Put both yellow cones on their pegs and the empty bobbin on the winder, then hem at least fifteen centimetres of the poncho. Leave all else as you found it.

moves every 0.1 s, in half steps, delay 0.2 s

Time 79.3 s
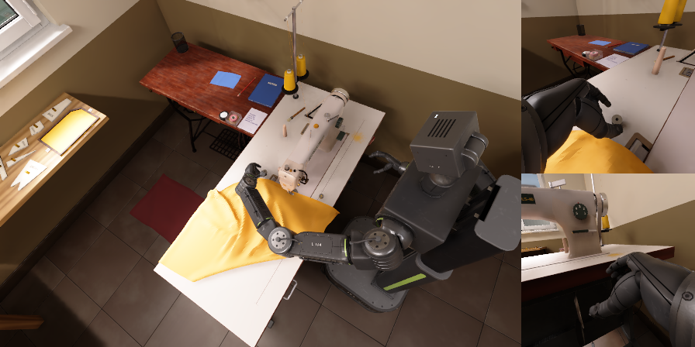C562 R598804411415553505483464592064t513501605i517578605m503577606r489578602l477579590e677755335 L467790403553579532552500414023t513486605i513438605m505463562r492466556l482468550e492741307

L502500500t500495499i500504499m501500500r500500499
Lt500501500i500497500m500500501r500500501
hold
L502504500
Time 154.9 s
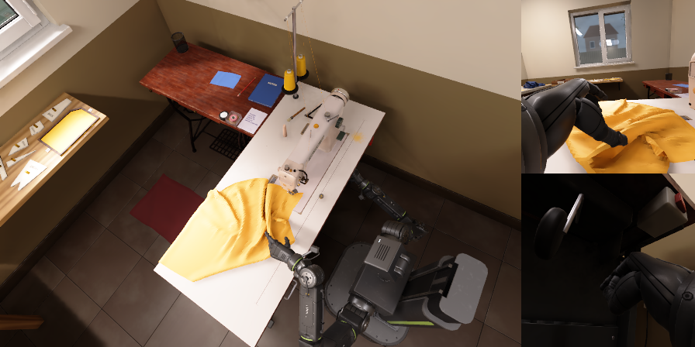C562 R575872435413529541492412546000t517537567i515539604m505537563r491533556l482532551e663896354 L483767319477562575586549486048t513502604i513419606m505463562r492466555l482467550e511787215

R591388506527492520500
R591388506527492520500
R593390505529492520500
R593390505529494518500
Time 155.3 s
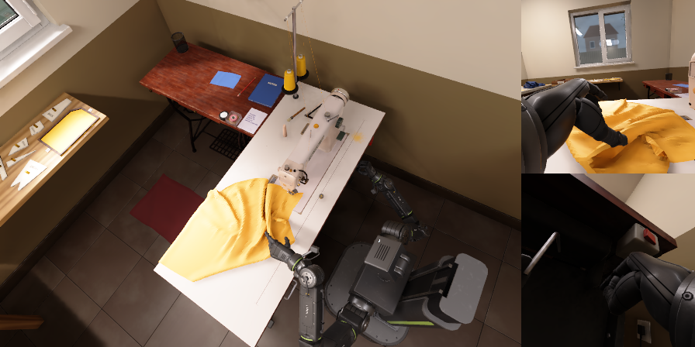C562 R591851437409512540501405531000t517537567i515539604m505537563r491533556l482532551e664896354 L483767319477562575586549486048t513502604i513419606m505463562r492466555l482467550e511787215

R591388504529494518500
R589388506527494520500
R580392510527492520500
R568400516525494517500
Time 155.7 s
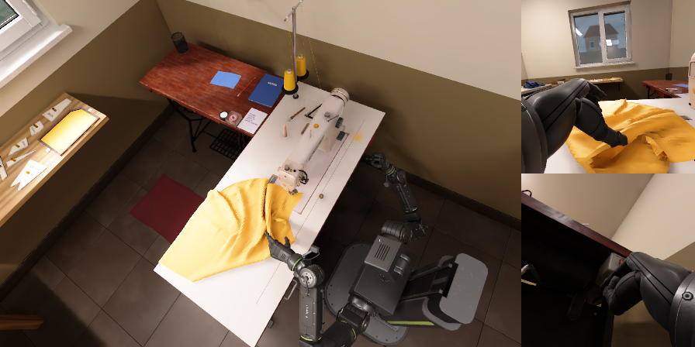C562 R604835438407499537508402518000t517537567i515539604m505537563r491533556l482532551e664895357 L483767319477562575586549486048t513502604i513419606m505463562r492466555l482467550e511787215

R534422523520496514500
R500444531512498511500
R475470532
R467484530504500503500
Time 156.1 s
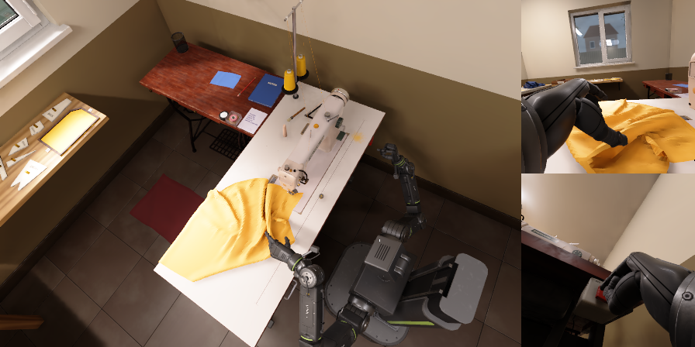C562 R613819441407486533517402506000t517537567i515539604m505537563r491533556l482532551e662891369 L483767319477562575586549486048t513502604i513419606m505463562r492466555l482467550e511787215

R467494524
R469498520
R474498515
R477498514
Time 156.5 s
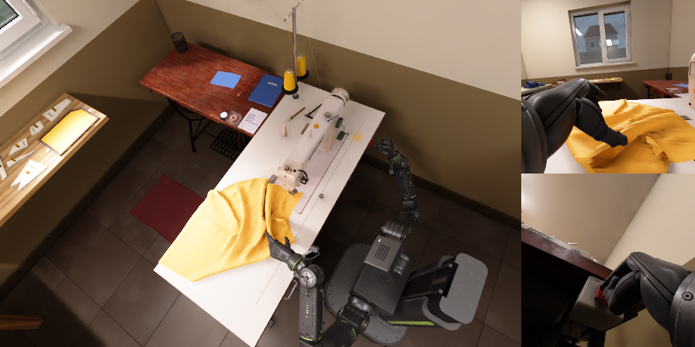C562 R608817446407484532518402504000t517537567i515539604m505537563r491533556l482532551e659890375 L483767319477562575586549486048t513502604i513419606m505463562r492466555l482467550e511787215

R481500512
R483500511
Ri499502501
hold
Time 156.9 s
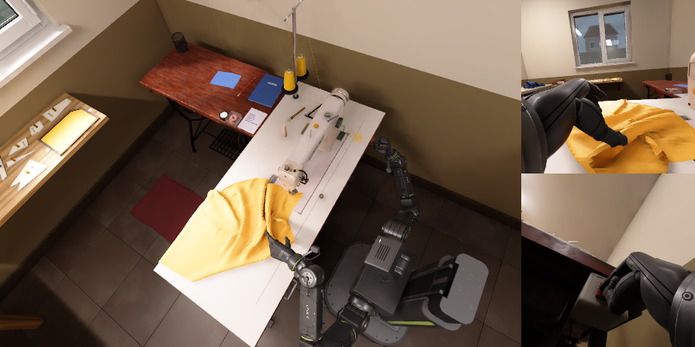C562 R606817447407483532519402504000t517537568i515537604m505537563r491533556l482532551e658889376 L484767319477562575586549486048t513502604i513419606m505463562r492466555l482467550e511787215

R498504502
R509504494i499505502e502504490
R531504478i499506502e511508476
R554500464
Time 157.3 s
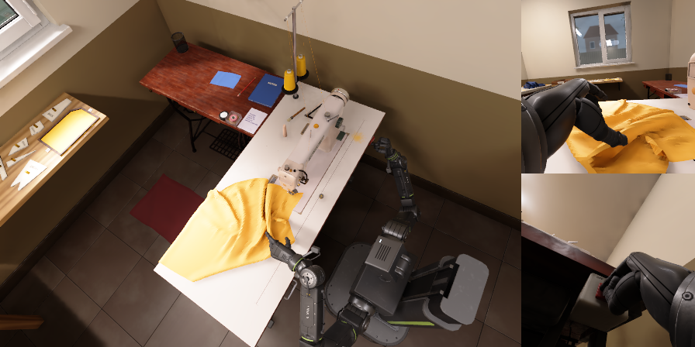C562 R606817447407484532519402504000t517537568i515538604m505537563r491533556l482532551e658889376 L484767318477562575586549486048t513502604i513419606m505463562r492466555l482467550e511787215

R571498451i500501500
R576498448i500499500
R569500453
R559500459
